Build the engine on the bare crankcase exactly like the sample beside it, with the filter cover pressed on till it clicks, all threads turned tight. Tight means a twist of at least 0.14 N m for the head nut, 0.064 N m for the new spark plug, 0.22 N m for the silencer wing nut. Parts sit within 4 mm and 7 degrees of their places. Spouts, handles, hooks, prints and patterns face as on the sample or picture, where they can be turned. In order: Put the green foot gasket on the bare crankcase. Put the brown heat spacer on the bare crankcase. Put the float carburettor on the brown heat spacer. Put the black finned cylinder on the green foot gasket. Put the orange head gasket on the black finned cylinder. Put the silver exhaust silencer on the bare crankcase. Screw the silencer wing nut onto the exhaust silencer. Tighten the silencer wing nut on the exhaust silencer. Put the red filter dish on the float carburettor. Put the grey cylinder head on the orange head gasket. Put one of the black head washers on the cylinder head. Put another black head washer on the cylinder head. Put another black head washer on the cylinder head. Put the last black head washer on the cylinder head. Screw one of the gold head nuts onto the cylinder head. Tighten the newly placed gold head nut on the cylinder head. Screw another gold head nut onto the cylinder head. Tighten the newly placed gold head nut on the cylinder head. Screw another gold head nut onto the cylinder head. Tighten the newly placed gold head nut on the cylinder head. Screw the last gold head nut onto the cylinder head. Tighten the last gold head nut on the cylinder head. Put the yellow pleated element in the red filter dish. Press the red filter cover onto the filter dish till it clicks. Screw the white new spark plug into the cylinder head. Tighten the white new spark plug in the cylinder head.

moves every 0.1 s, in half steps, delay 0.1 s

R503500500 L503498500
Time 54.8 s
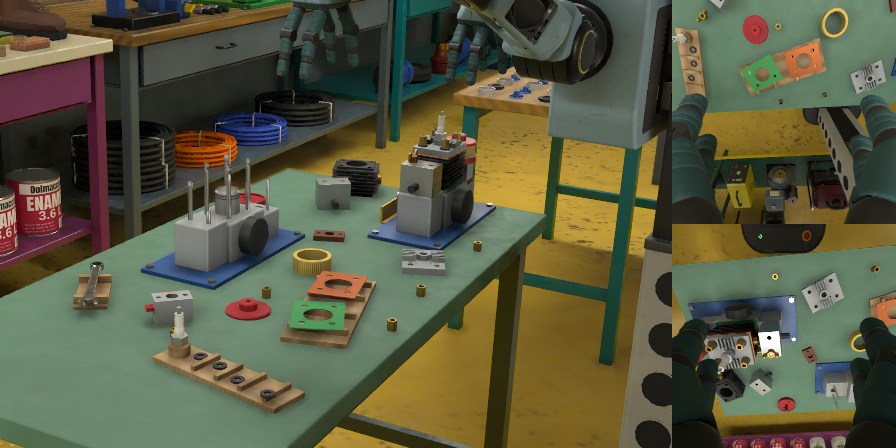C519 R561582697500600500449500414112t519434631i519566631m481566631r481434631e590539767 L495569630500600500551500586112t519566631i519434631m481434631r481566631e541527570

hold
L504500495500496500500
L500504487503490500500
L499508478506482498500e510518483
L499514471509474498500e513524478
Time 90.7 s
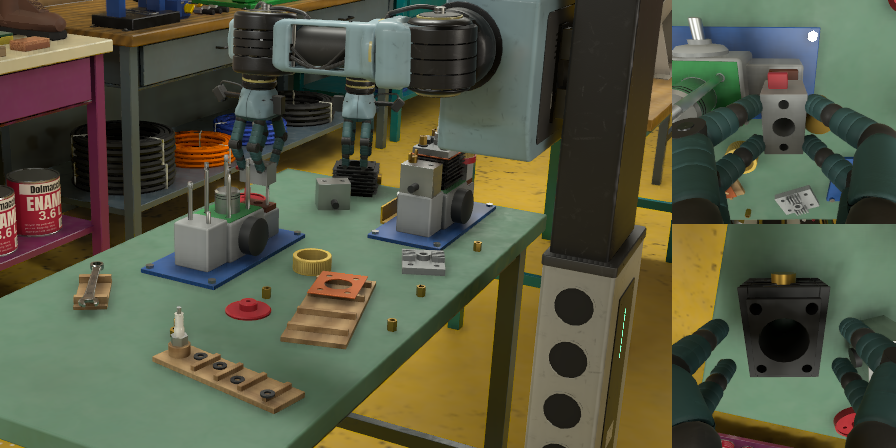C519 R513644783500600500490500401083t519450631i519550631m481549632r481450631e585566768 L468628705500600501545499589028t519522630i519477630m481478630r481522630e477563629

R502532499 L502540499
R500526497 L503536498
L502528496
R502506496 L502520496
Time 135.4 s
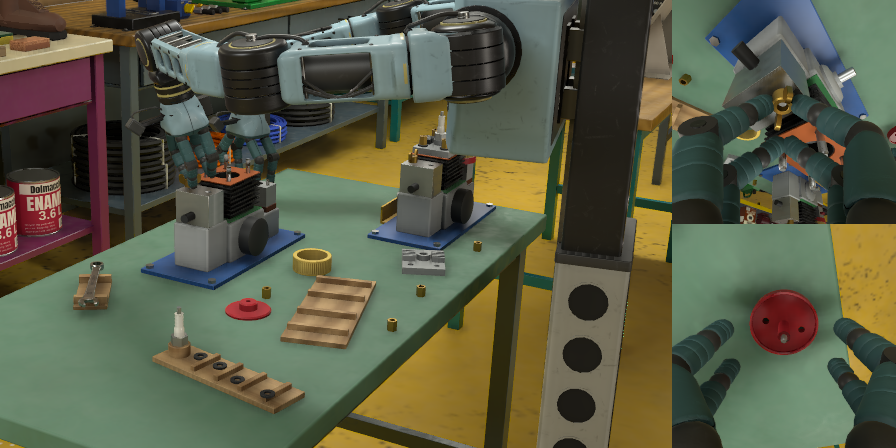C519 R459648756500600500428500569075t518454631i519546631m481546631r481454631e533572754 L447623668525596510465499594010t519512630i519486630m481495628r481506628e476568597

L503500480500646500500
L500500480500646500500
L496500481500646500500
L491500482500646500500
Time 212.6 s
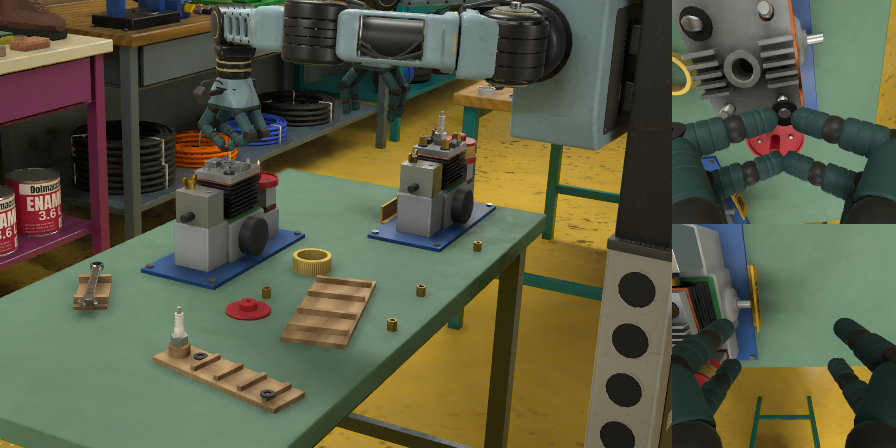C519 R519612749500600501411500545075t519455631i519546631m481546631r481455631e590556778 L458621696500600500420500560007t519512609i519488608m481494608r481506608e494558629

hold
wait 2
L503502498500498500500
L503506498
L503510498
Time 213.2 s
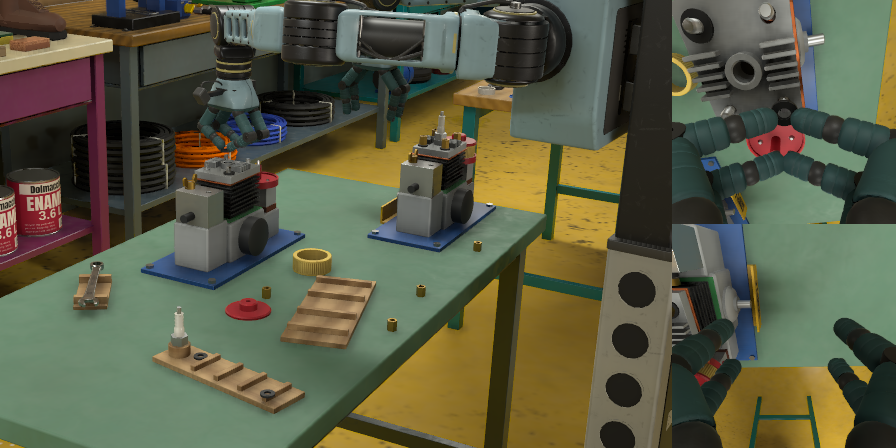C519 R519612749500600501411500545075t519455631i519546631m481546631r481455631e590556778 L458622696500600500420500560007t519512609i519488608m481494608r481506608e494558628

L502510499
L502510499
L502510499
hold
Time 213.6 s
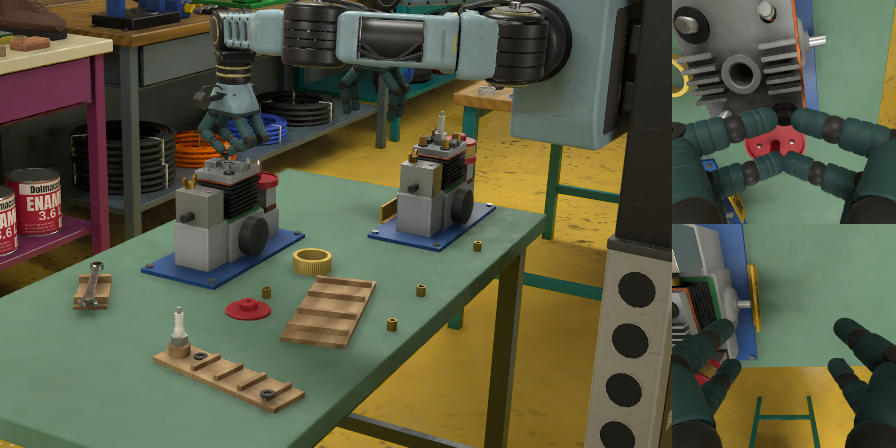C519 R519612749500600501411500545075t519455631i519546631m481546631r481455631e590556778 L458624696500600500420500560007t519512609i519488608m481494608r481506608e494559629

hold
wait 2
L503502498
L503504498
L503508498
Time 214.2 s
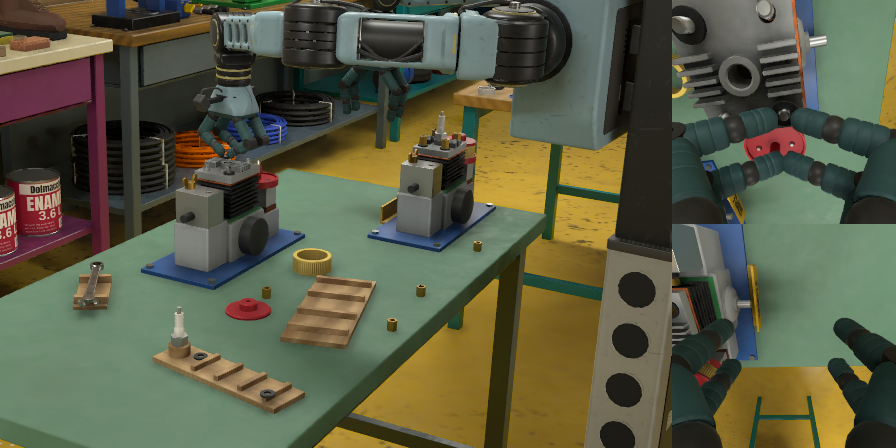C519 R519612749500600501411500545075t519455631i519546631m481546631r481455631e590556778 L458624696500600500420500560007t519512609i519488608m481494608r481506608e494559629

L502508499
hold
hold
hold
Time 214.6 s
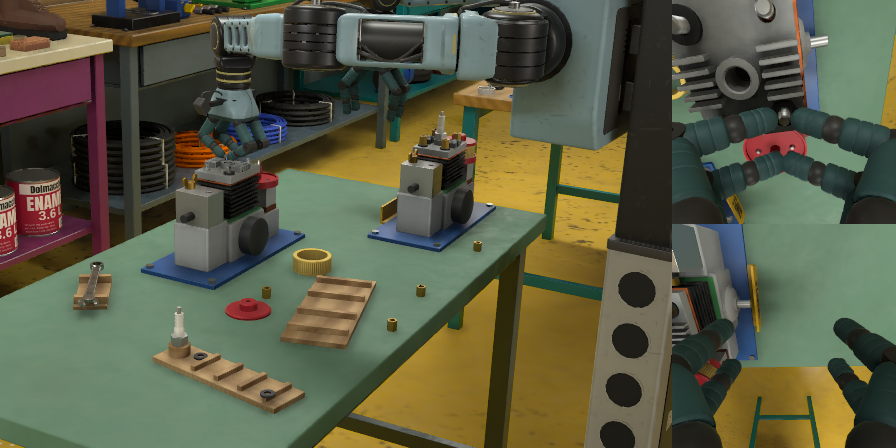C519 R519612749500600501411500545075t519455631i519546631m481546631r481455631e590556778 L458626696500600500420500560007t519512609i519488608m481494608r481506608e494560629

Li500503499m500502499r500498499
Lt500499500i500501500m500501500r500499500
Lt500501500i500499500m500499500r500501500
Lt500504500i500497500m500497500r500503500
Lt500506500i500494500m500495500r500505500
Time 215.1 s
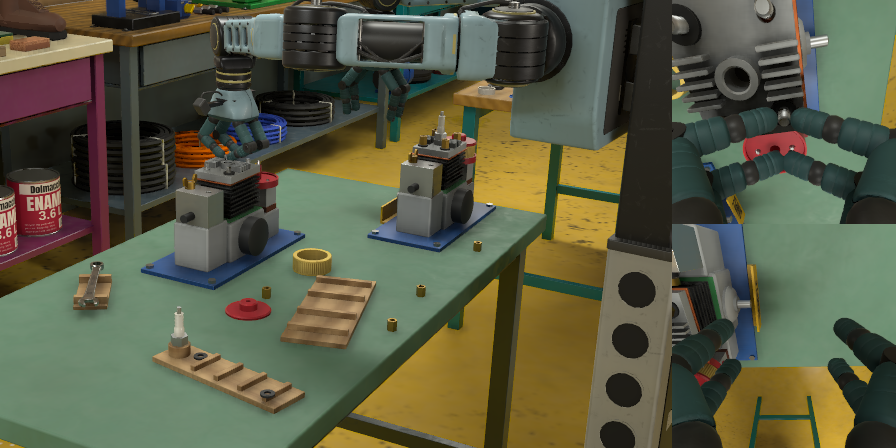C519 R519612749500600501411500545075t519455631i519546631m481546631r481455631e590556778 L458626696500600500420500560008t519512609i519488609m481493609r481507609e494560629

Li500495500m500490500r500510500
Lm500491500r500509500
Li500498500
hold
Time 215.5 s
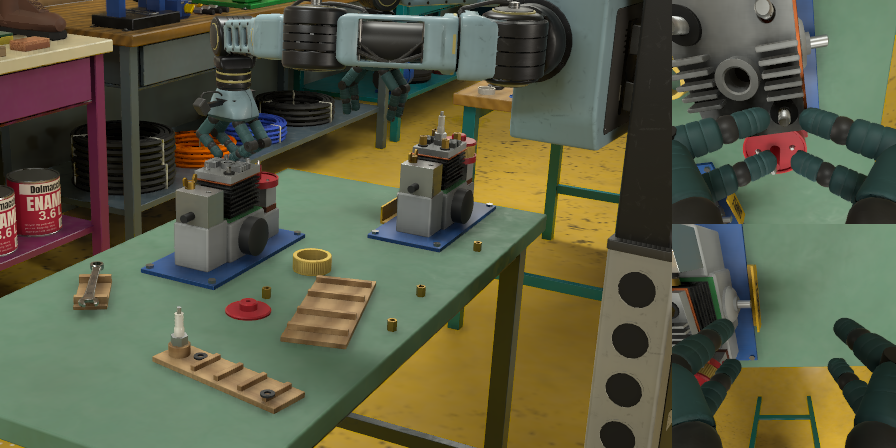C519 R519612749500600501411500545075t519455631i519546631m481546631r481455631e590556778 L458626696500600500420500560018t519517609i519483609m481485609r481515609e494560629

L503486498
L503474498
L503466498
L502464499
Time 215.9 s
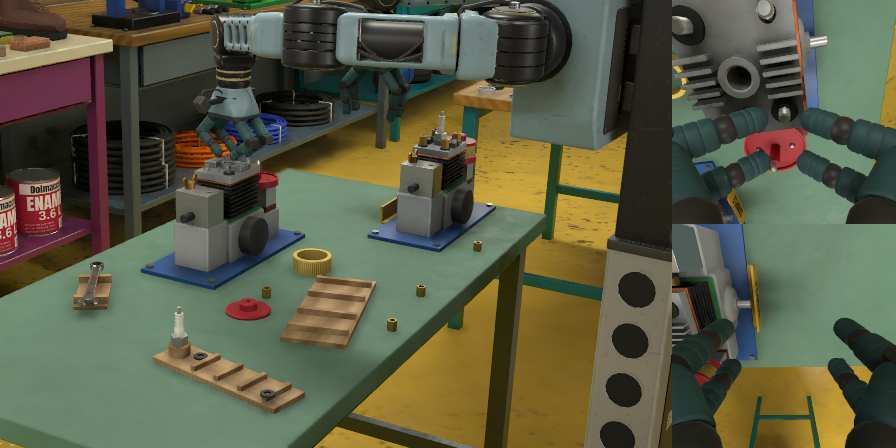C519 R519612749500600501411500545075t519455631i519546631m481546631r481455631e590556778 L458624696500600500420500560020t519518609i519482609m481482609r481518609e494559628

L502474499
hold
hold
hold
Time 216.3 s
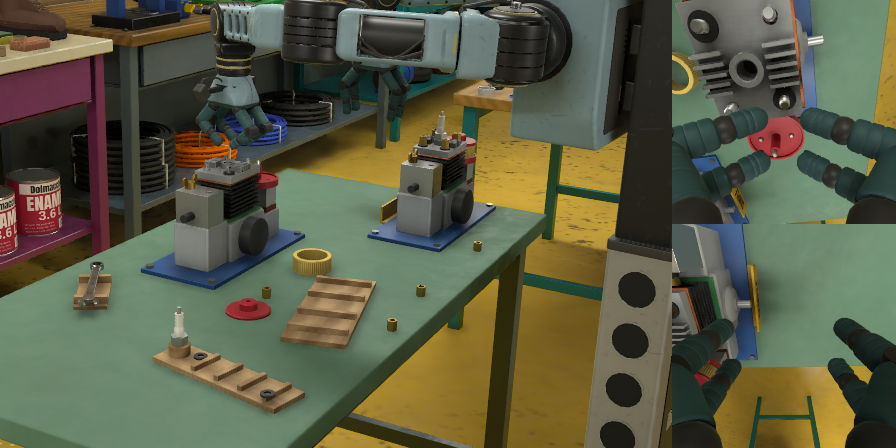C519 R519612749500600501411500545075t519455631i519546631m481546631r481455631e590556778 L458620696500600500420500560020t519518609i519482609m481482609r481518609e494557628

L504488492500504500500t500502500i500498500m500498500r500502500
L505480479500508500500
L505480446500518500500m500498500r500502500
L506486414500528500500e499484414
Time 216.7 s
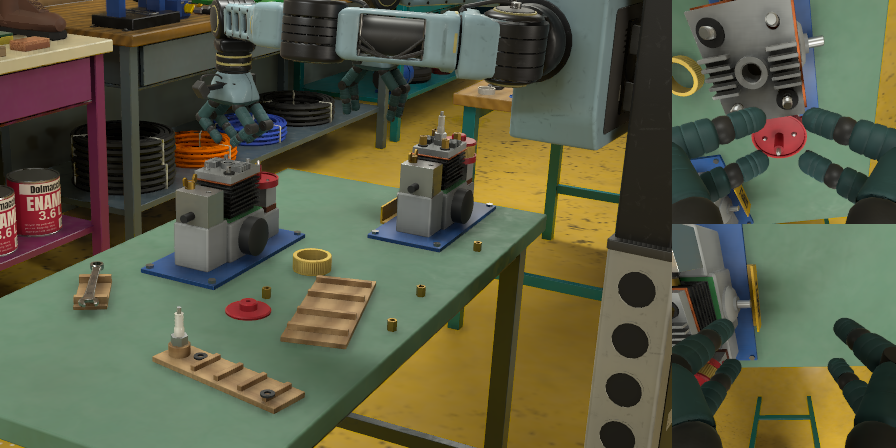C519 R519612750500600501411500545075t519455631i519546631m481546631r481455631e590556778 L458618694500600500421500562023t519519609i519481609m481481609r481519609e494557627

L508496380500540500500
L510504356500550500500
L512508342500554500500
L512510337499556498500
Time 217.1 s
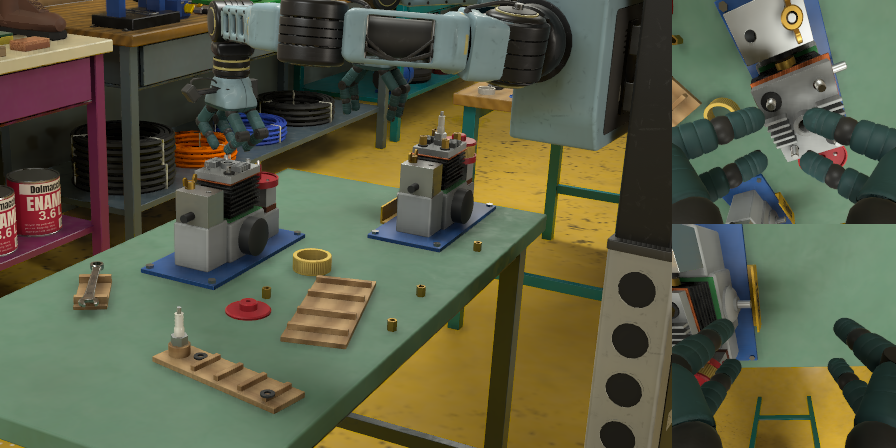C519 R519612749500600501411500545075t519455631i519546631m481546631r481455631e590556778 L459617675499600501438499578023t519520609i519480609m481480609r481520609e494555609

L512510337499556498500
L513510339499558498500
L513512339499558498500
L514512338499556498500
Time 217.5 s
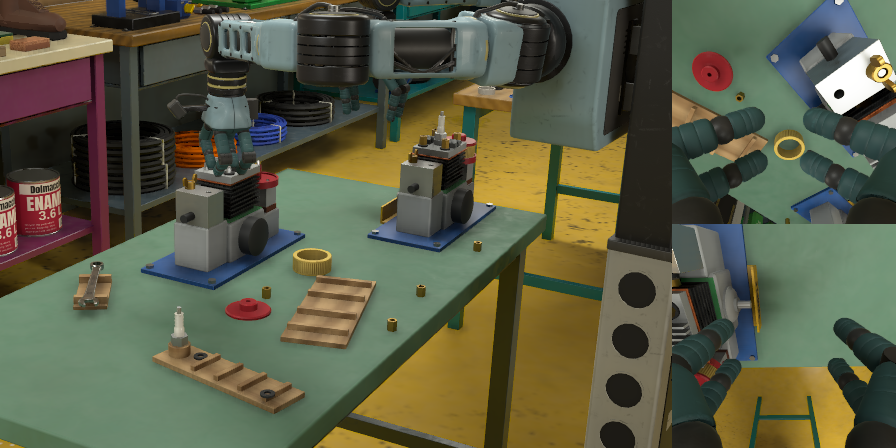C519 R519612749500600501411500545075t519455631i519546631m481546631r481455631e590556778 L460619648499600501466499594023t519520609i519480609m481480609r481520609e501557586

L512514337497556500500
L512516337497556500500
L513520339497556500500
L511522340497556500500
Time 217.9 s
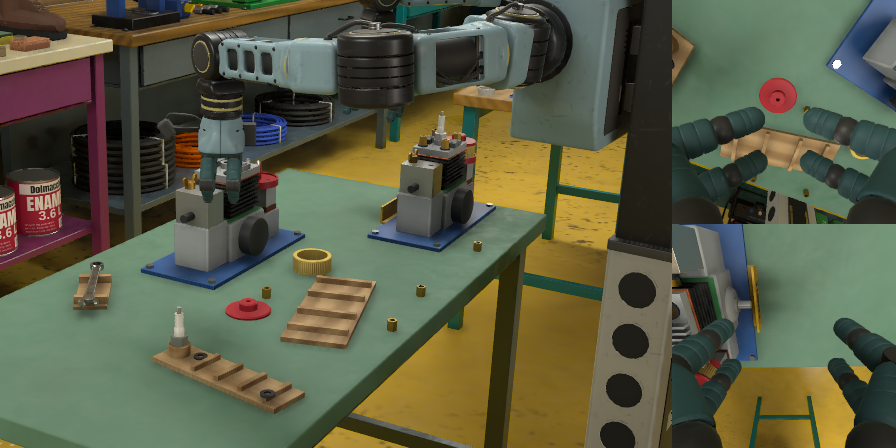C519 R519612749500600501411500545075t519455631i519546631m481546631r481455631e590556778 L461622621500600501498499600023t519520609i519480609m481480609r481520609e514559568

L512530342498556501500
L512538344498554501500
L512554352498552501500e557510470
L511568363497548500500e543508481
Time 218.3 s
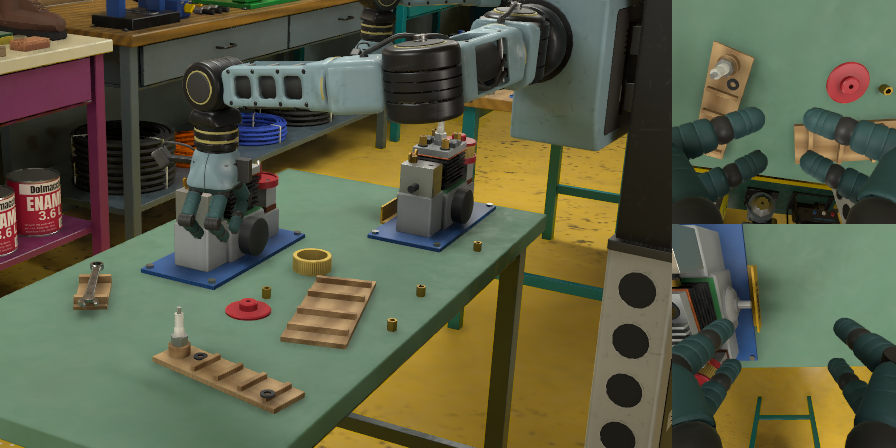C519 R519612749500600501411500545075t519455631i519546631m481546631r481455631e590556778 L462627594500600501530499595023t519520609i519480609m481480609r481520609e528560558

L509588391497540500500e517510493
L507602422498528501500
L505610456498516501500
L505604479
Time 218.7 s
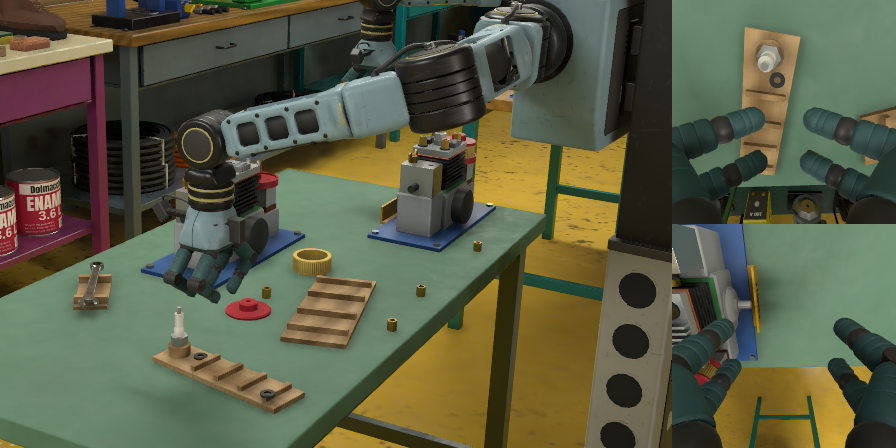C519 R519612749500600501411500545075t519455631i519546631m481546631r481455631e590556778 L463643576500600501550499587023t519520609i519480609m481480609r481520609e533562555

L504584495
L503560500
L504532502
hold
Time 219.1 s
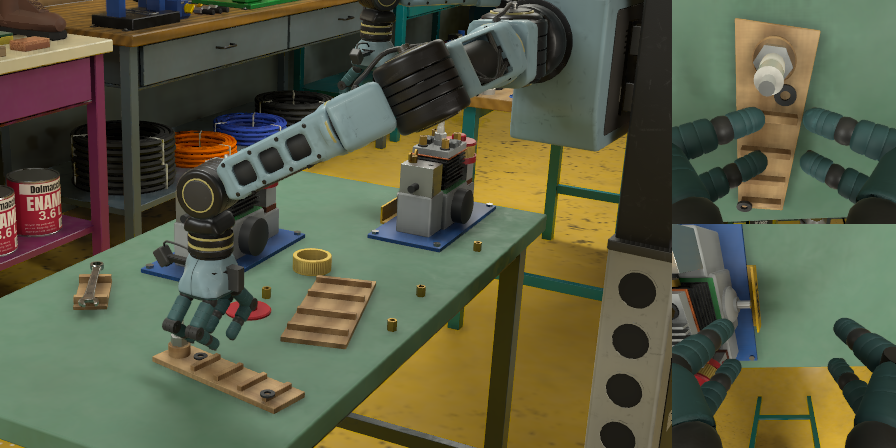C519 R519612749500600501411500545075t519455631i519546631m481546631r481455631e590556778 L463657575500600500551500586023t519520609i519480609m481480609r481520609e527562558

hold
L501498502
hold
hold
L501504502
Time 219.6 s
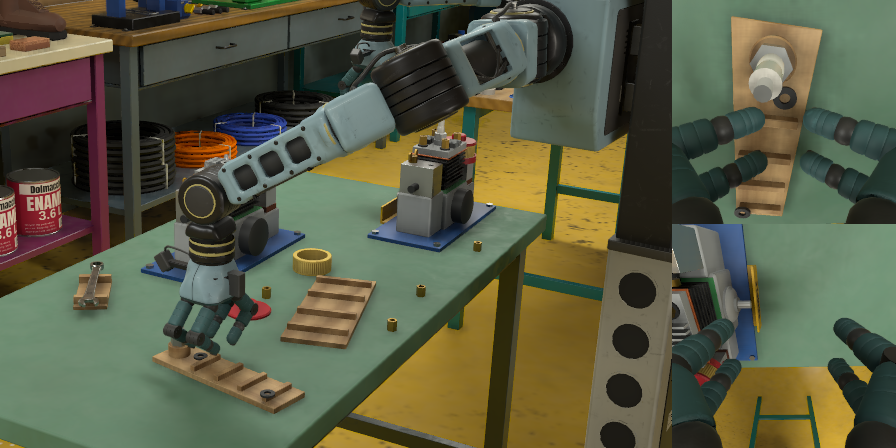C519 R519612749500600501411500545075t519455631i519546631m481546631r481455631e590556778 L463658575500600500551500586023t519520609i519480609m481480609r481520609e527562559

L501512502
L501522502
L503526500
L503524500
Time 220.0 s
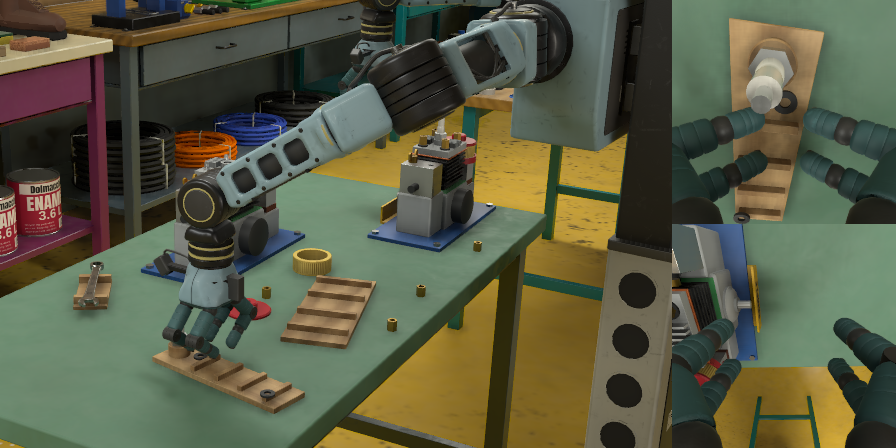C519 R519612749500600501411500545075t519455631i519546631m481546631r481455631e590556778 L463660575500600500551500586023t519520609i519480609m481480609r481520609e525563560

L503520500
hold
hold
hold
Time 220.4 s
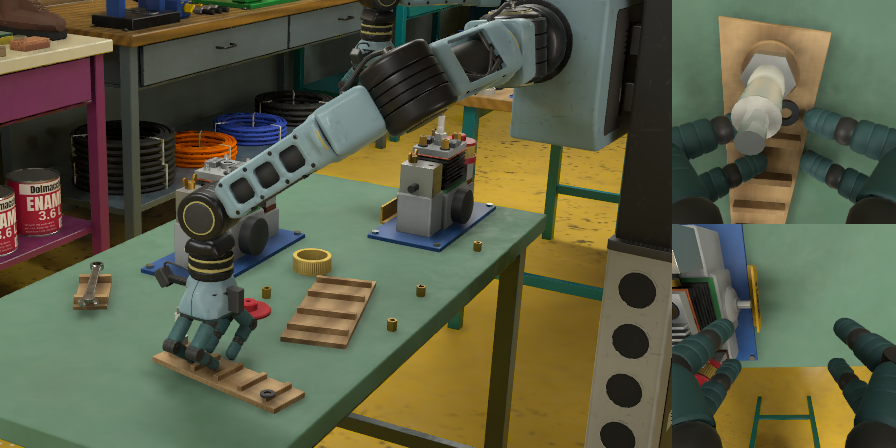C519 R519612749500600501411500545075t519455631i519546631m481546631r481455631e590556778 L463663575500600500551500586023t519520609i519480609m481480609r481520609e524563561

Lt500495500i500505500m500505500r500495500
hold
Lr500495500
L503500500t500496501i500504501m500504501r500501500
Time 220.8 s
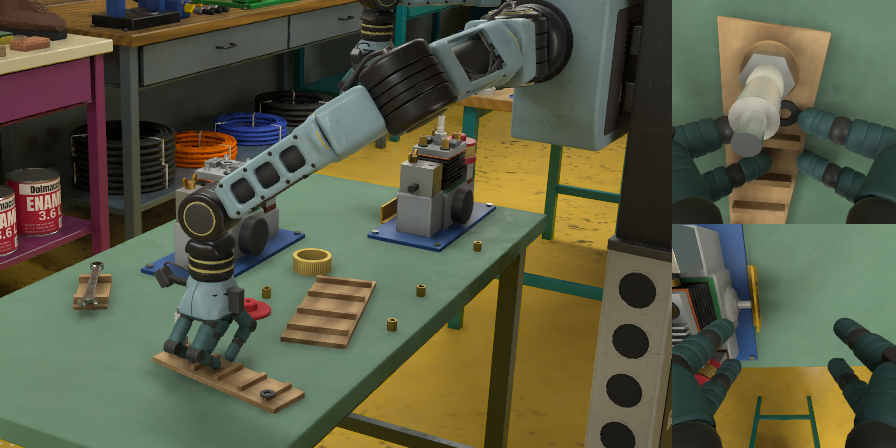C519 R519612749500600501411500545075t519455631i519546631m481546631r481455631e590556778 L463663575500600500551500586016t519516609i519484608m481484608r481517609e524563561

Lt500496501i500504501m500504501r500501500
Lt500495501i500504501m500504501
Lt500501500i500500501m500505500
Lt500501500i500499500m500505500
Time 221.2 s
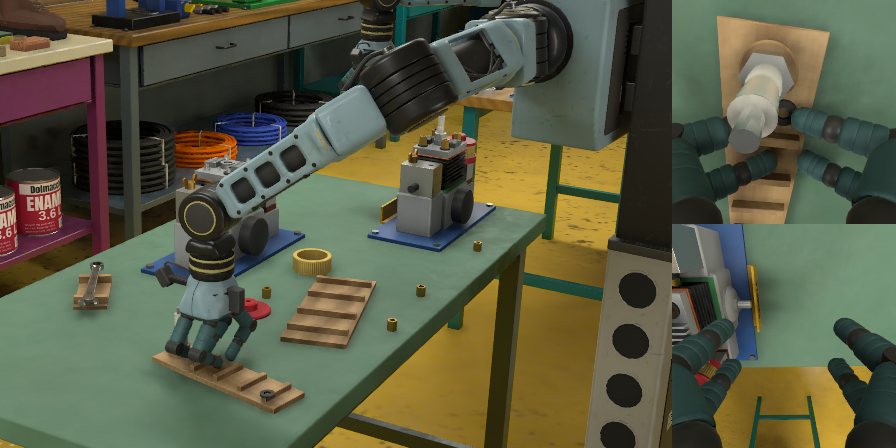C519 R519612749500600501411500545075t519455631i519546631m481546631r481455631e590556778 L463663575500600500551500586009t519512610i519487610m481489609r481518609e524563561

Lm500505500
Lm500505500
Lt500499500i500501500m500500499r500498499
Lt500498498i500504498m500501498r500496497
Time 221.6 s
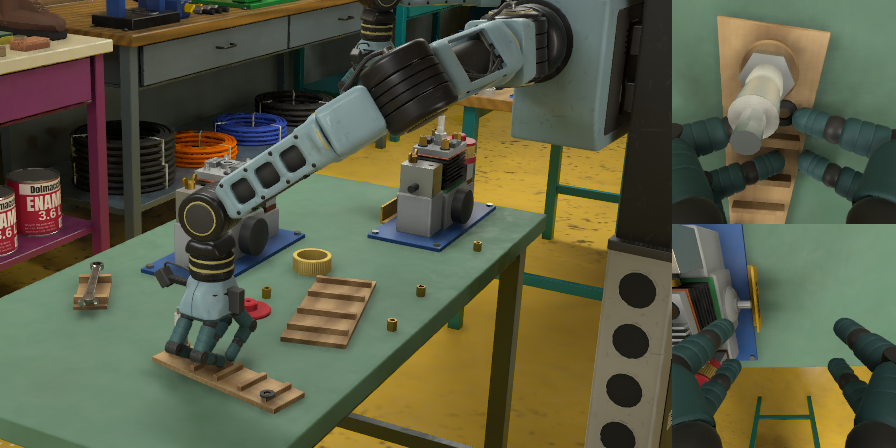C519 R519612749500600501411500545075t519455631i519546631m481546631r481455631e590556778 L463663575500600500551500586010t519513609i519486609m481494609r481518609e524563561

Lm500501498r500495497
L503494500t500498499i500505498m500502498
L503486500i500503499
L501472502
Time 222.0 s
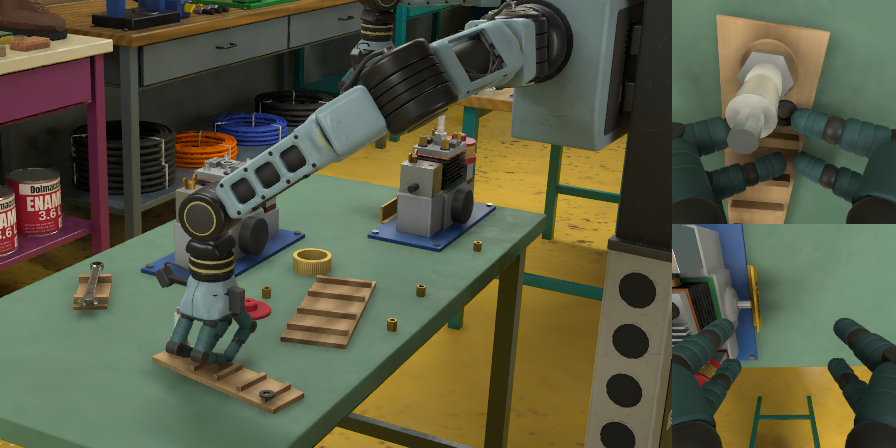C519 R519612749500600501411500545075t519455631i519546631m481546631r481455631e590556778 L463663575500600500551500586008t519512608i519488608m481494607r481514607e524563560

L501456502t500497499m500501500
L503432500i500503498r500499500
L502408503500502500500
L502394506500504500500e539498481
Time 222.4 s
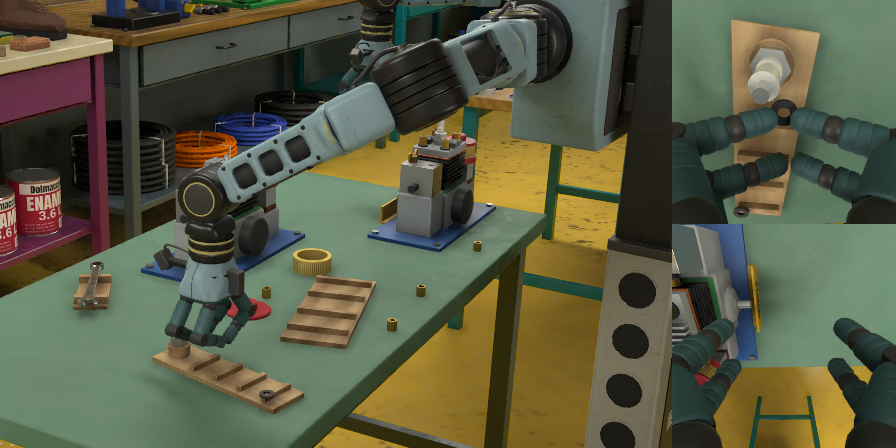C519 R519612749500600501411500545075t519455631i519546631m481546631r481455631e590556778 L463655575500600500551500586007t519512609i519488609m481495607r481513607e527562558

L499390518500508500500e531500485
L494398552500520500500
L487408587499532498500
L482424620499544498500
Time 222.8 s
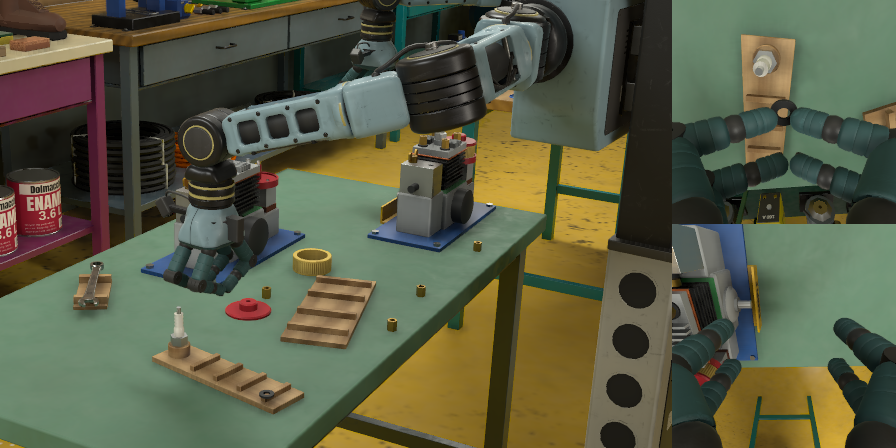C519 R519612749500600501411500545075t519455631i519546631m481546631r481455631e590556778 L462636582499600500559500580007t519512609i519488609m481496607r481512607e532562556

L476438639499552498500
L476452649499558498500
L477460654502560499500
L478464655502560499500
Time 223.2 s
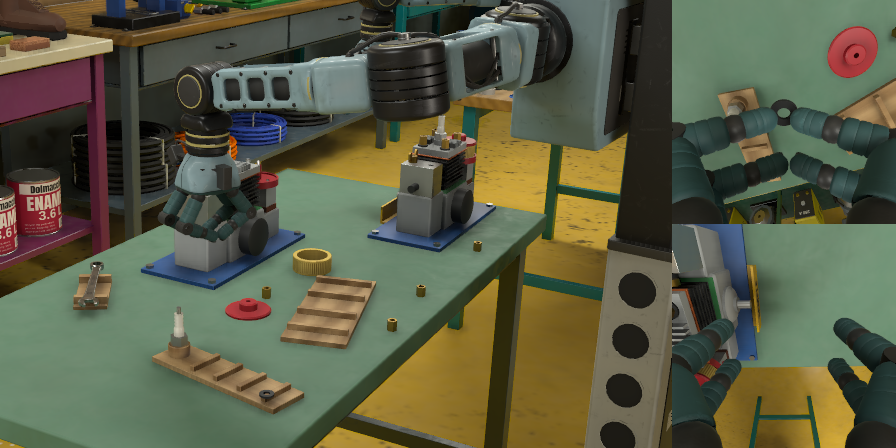C519 R519612749500600501411500545075t519455631i519546631m481546631r481455631e590556778 L458628603500600499579500561007t519512609i519488609m481496607r481512607e524561560

L478468655503558500500
Re499502498 L478468655501558502500e417482589
L477468654501558502500
L475468655500560500500
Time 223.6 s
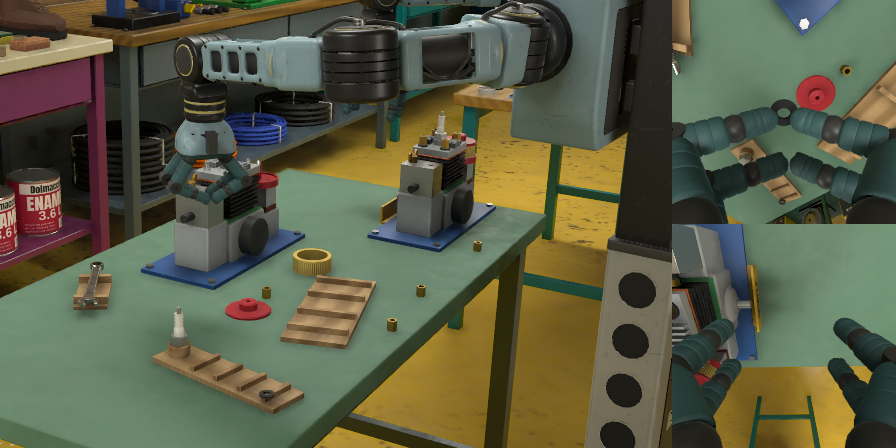C519 R519612749500600501411500545075t519455631i519546631m481546631r481455631e590556778 L454622632500600500596500527007t519512609i519488609m481496607r481512607e507558577

L475468655500560500500
L476470657503560500500
L478476653503558500500
L481492639501552502500
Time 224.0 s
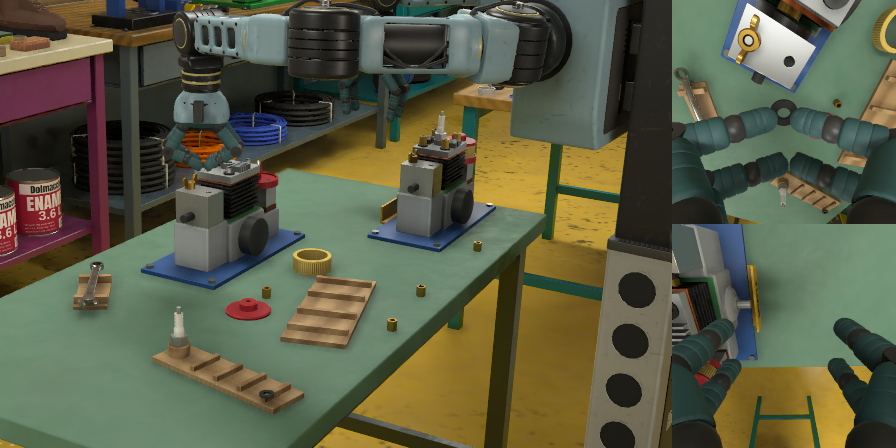C519 R519612749500600501411500545075t519455631i519546631m481546631r481455631e590556778 L450618655501600500600499497007t519512609i519488609m481496607r481512607e498556592

L484508616501544502500
L489522580502530503500
L495528544502518503500
L499522516
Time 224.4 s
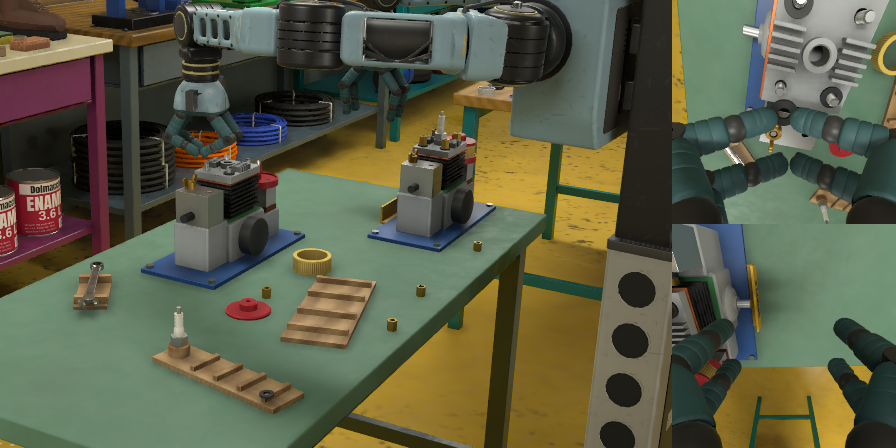C519 R519612750500600501411500545075t519455631i519546631m481546631r481455631e590556778 L447620674501600500596499472007t519512609i519488609m481496607r481512607e494557613

L501512502501502502500
hold
hold
hold
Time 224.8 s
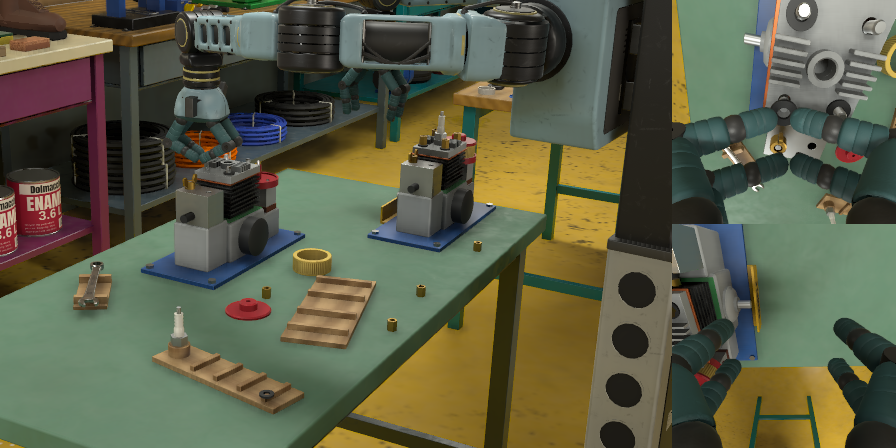C519 R519612749500600501411500545075t519455631i519546631m481546631r481455631e590556778 L447622675500600500596500471007t519512609i519488609m481496607r481512607e494558613

L502502499
L503506498
L503510498
L503510498
L503510500
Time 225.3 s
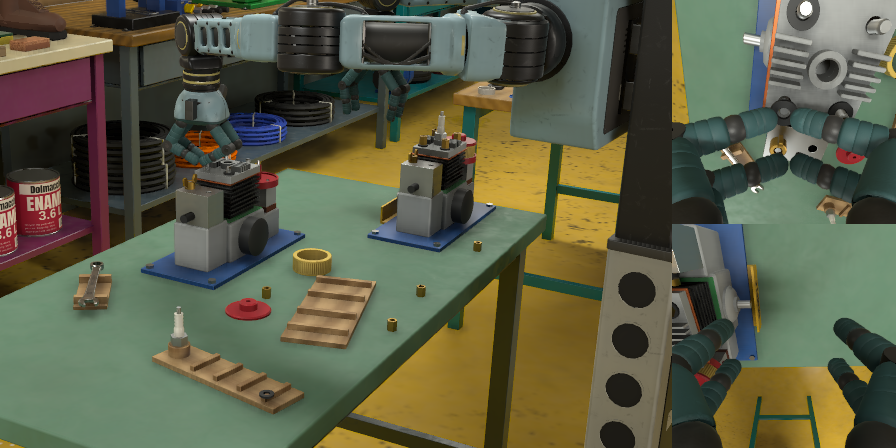C519 R519612749500600501411500545075t519455631i519546631m481546631r481455631e590556778 L447623674500600500596500471007t519512609i519488609m481496607r481512607e494558613

L503510500
hold
hold
hold
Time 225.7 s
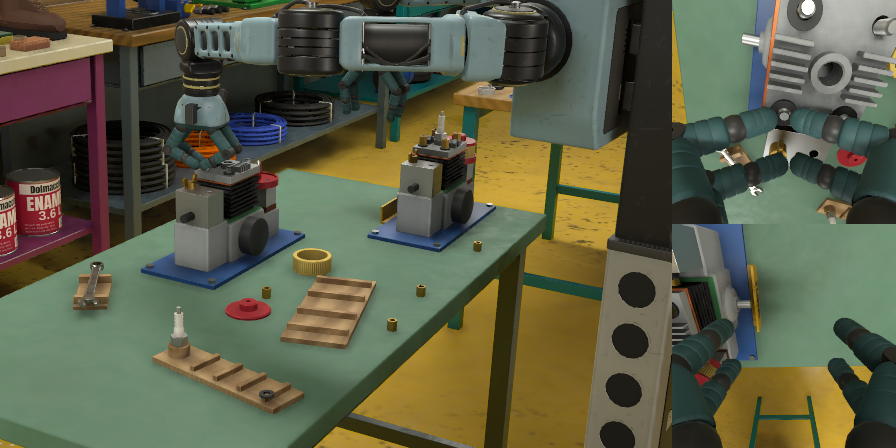C519 R519612749500600501411500545075t519455631i519546631m481546631r481455631e590556778 L447624675500600500596500471007t519512609i519488609m481496607r481512607e494559614

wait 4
L503498500
hold
hold
L504502499
L504504499
L503508500
L502508499
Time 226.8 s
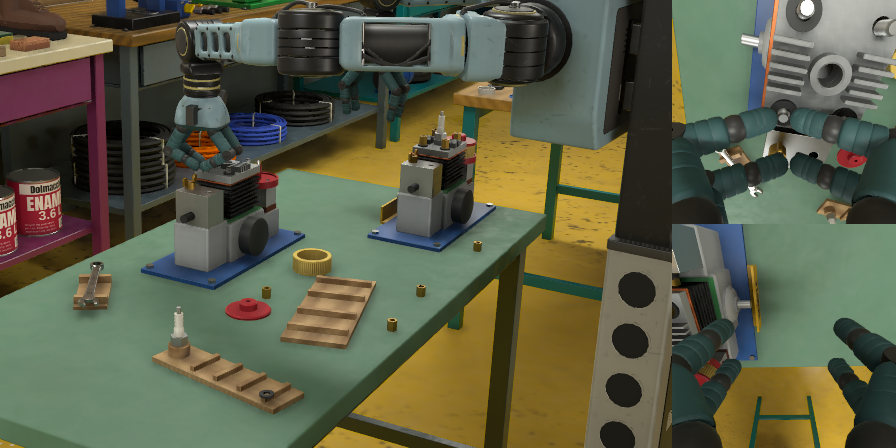C519 R519612749500600501411500545075t519455631i519546631m481546631r481455631e590556778 L448625675500600500596500471007t519511609i519488609m481496607r481512607e494559614

hold
hold
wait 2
Lt500498499i500502499
Lt500501500i500501500
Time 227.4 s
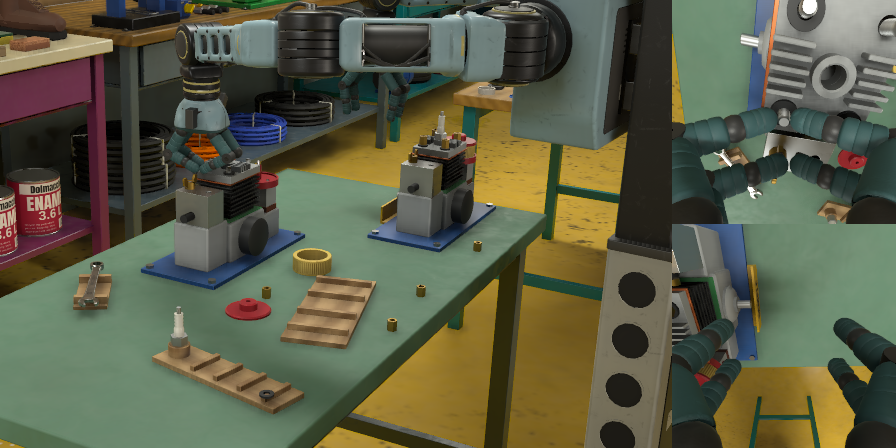C519 R519612749500600501411500545075t519455631i519546631m481546631r481455631e590556778 L447626675500600500596500471007t519511609i519488609m481496607r481512607e494560614

Lt500502500i500498500m500498500r500502500
Lt500505500i500495500m500495500r500505500
Lt500506500m500488501r500506501
Li500496500r500503501
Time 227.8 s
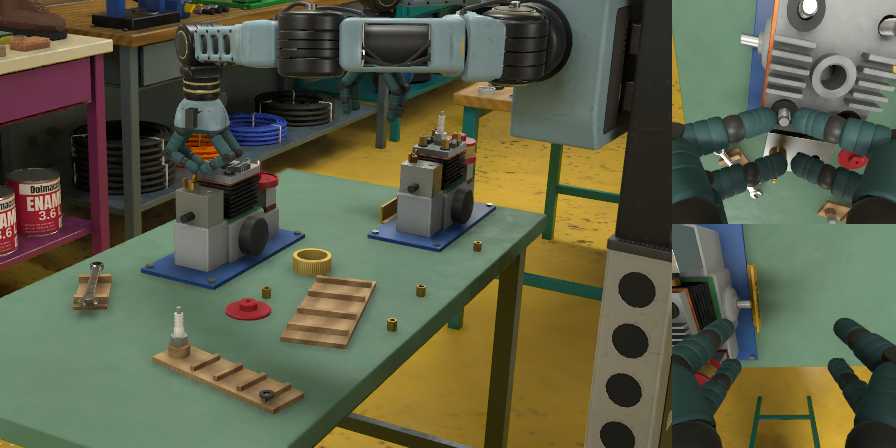C519 R519612749500600501411500545075t519455631i519546631m481546631r481455631e590556778 L447626675500600500596500471011t519513609i519487609m481494607r481514607e494560614

Lm500491502r500502502
hold
L503492500i500499500
L503480500
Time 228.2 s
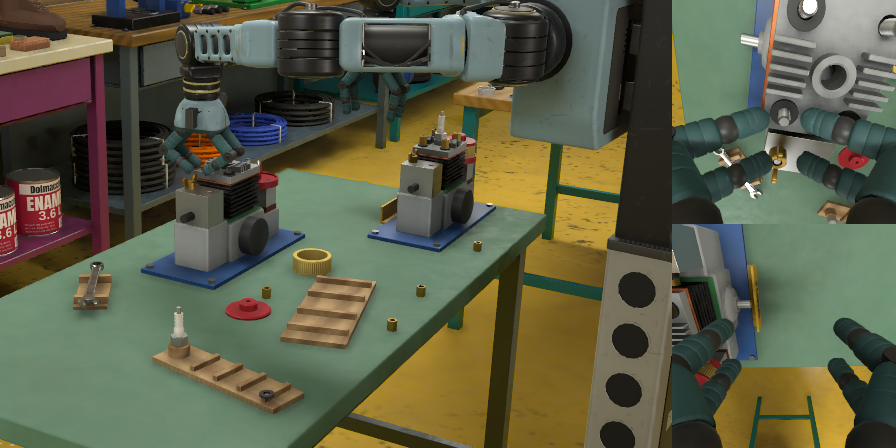C519 R519612749500600501411500545075t519455631i519546631m481546631r481455631e590556778 L447626675500600500596500471019t519518609i519483609m481483608r481517608e494560614

Re499502498 L503470500e499482506
L504464499
L502468499
L502478499
